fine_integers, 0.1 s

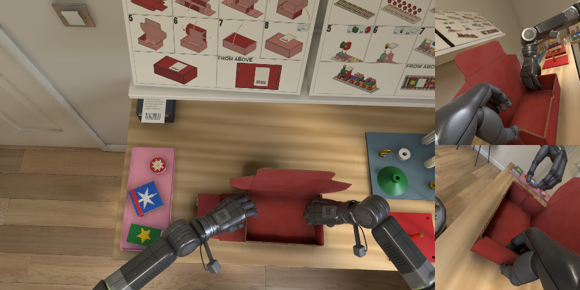R 561 -74 28, 1 -9 -100, 0 100 -9, 5, tips 14 36 123, 21 55 124, 4 57 124, -12 58 122, -27 59 109. L 521 148 117, 15 -44 -89, -68 60 -41, 36, tips 15 -21 124, 21 -72 125, 4 -72 125, -12 -73 121, -28 -75 109. Base. Camera 369 202 1163, 33 6 -94, 16 -99 -1
56100,-7443,2818,70,31326,-1369,469,1443,3594,12350,2085,5460,12377,434,5666,12410,-1247,5833,12163,-2682,5859,10938,52090,14813,11710,11668,-27807,7416,3617,1510,-2094,12432,2109,-7221,12518,414,-7201,12507,-1242,-7328,12144,-2757,-7525,10883,0,0,0

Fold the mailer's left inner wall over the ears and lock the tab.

55974,-7608,1983,113,31396,-1430,0,1747,5541,11626,2046,4792,12136,453,5192,12227,-1186,5490,12047,-2681,5655,10865,51862,18827,11015,9215,-28926,8140,3591,1518,-2077,12432,2089,-7267,12514,411,-7194,12511,-1247,-7334,12145,-2781,-7537,10880,2,-2,-3
